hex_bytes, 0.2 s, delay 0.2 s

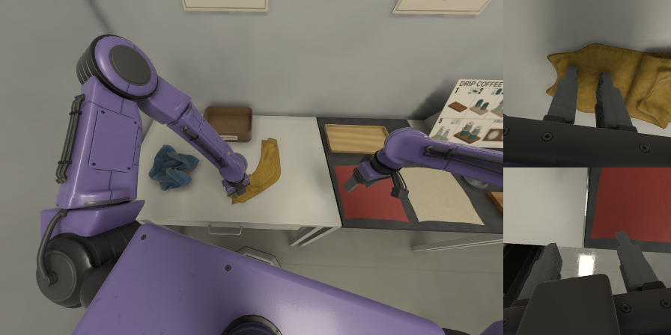R 360 514 250, 0 100 0, 97 0 23, 64. L -58 659 284, 0 100 0, 84 0 53, 24. Base. Head 17 58. Camera 1474, 0 85 53, 100 0 0

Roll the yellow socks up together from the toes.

800800800800800800508802816800800800800ECB800800800800800
